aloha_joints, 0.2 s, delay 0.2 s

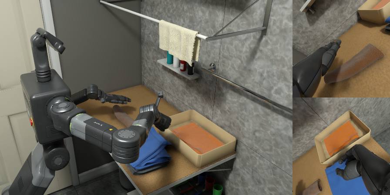R joints 93 71 -100 119 -113 40 -57, 486 -205 1032, 23 83 -51, 73 -49 -47, 6, tips 15 32 125, 15 61 125, 7 44 75, -10 41 66, -21 39 60. L joints 5 32 -17 127 8 -73 33, 439 229 887, 24 1 -97, -97 0 -24, 29, tips 56 -105 73, 26 -144 97, 4 -153 102, -18 -145 97, -40 -125 83. Torso joints 329. Base. Camera -187 -1241 1806, 44 77 -46, 87 -50 -1
[0.095, 0.566, -0.295, 2.214, 0.144, -1.275, 0.571, 0.30, 0.056, -0.105, 0.073, 0.026, -0.144, 0.097, 0.004, -0.153, 0.102, -0.018, -0.145, 0.097, -0.040, -0.125, 0.083, 1.627, 1.239, -1.747, 2.074, -1.977, 0.694, -0.988, 0.06, 0.015, 0.032, 0.125, 0.015, 0.061, 0.125, 0.007, 0.044, 0.075, -0.010, 0.041, 0.066, -0.021, 0.039, 0.060, 0.329, 0.000, 0.000, 0.000]

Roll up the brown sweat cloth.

[0.096, 0.566, -0.295, 2.213, 0.143, -1.274, 0.572, 0.45, 0.079, -0.062, 0.101, 0.023, -0.122, 0.116, 0.004, -0.136, 0.117, -0.016, -0.135, 0.107, -0.038, -0.121, 0.088, 1.627, 1.239, -1.747, 2.073, -1.977, 0.694, -0.988, 0.06, 0.014, 0.031, 0.124, 0.015, 0.062, 0.125, 0.006, 0.044, 0.075, -0.010, 0.041, 0.066, -0.021, 0.039, 0.060, 0.329, 0.000, 0.000, 0.000]
